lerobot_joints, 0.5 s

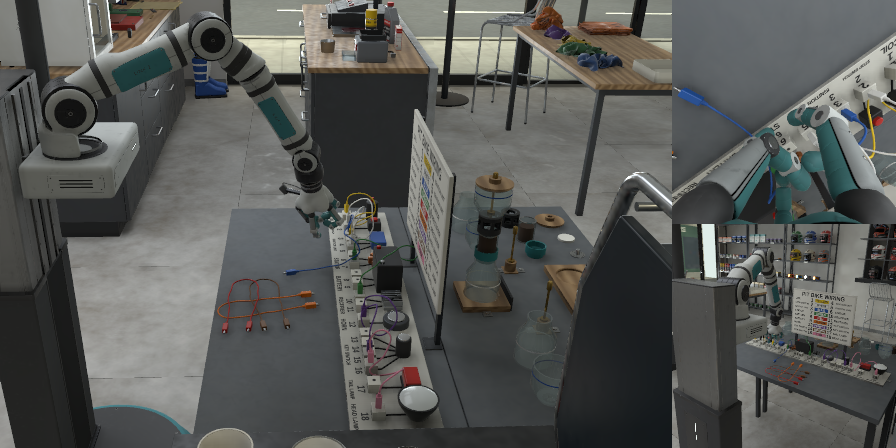R joints -17 61 88 28 21 -11, 643 228 98, 15 22 -96, 99 4 17, 38, tips 0 28 100, 19 -6 146, 16 21 108, -16 21 108, -19 -6 146. Torso joints 861. Base. Camera 561 -1636 1022, 6 90 -44, 100 -6 2
{"j1.pos": -17.4, "j2.pos": 60.6, "j3.pos": 88.3, "j4.pos": 28.2, "j5.pos": 20.8, "j6.pos": -11.5, "grip.pos": 24, "thumb_x.pos": 0.0, "thumb_y.pos": 28.4, "thumb_z.pos": 99.5, "index_x.pos": 19.2, "index_y.pos": -6.3, "index_z.pos": 146.4, "middle_x.pos": 15.6, "middle_y.pos": 21.4, "middle_z.pos": 108.2, "ring_x.pos": -16.2, "ring_y.pos": 21.4, "ring_z.pos": 108.3, "little_x.pos": -19.2, "little_y.pos": -6.3, "little_z.pos": 146.2, "t1.pos": 861.2, "forward.pos": 0.0, "left.pos": 0.0, "turn_left.pos": 0.0}

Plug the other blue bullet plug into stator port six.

{"j1.pos": -14.6, "j2.pos": 72.3, "j3.pos": 66.5, "j4.pos": 6.1, "j5.pos": 56.5, "j6.pos": -0.6, "grip.pos": 24, "thumb_x.pos": 0.0, "thumb_y.pos": 28.3, "thumb_z.pos": 99.5, "index_x.pos": 18.9, "index_y.pos": -6.0, "index_z.pos": 146.4, "middle_x.pos": 15.7, "middle_y.pos": 21.7, "middle_z.pos": 108.7, "ring_x.pos": -16.3, "ring_y.pos": 21.9, "ring_z.pos": 108.9, "little_x.pos": -19.0, "little_y.pos": -6.3, "little_z.pos": 146.3, "t1.pos": 861.2, "forward.pos": 0.0, "left.pos": -0.1, "turn_left.pos": 0.0}
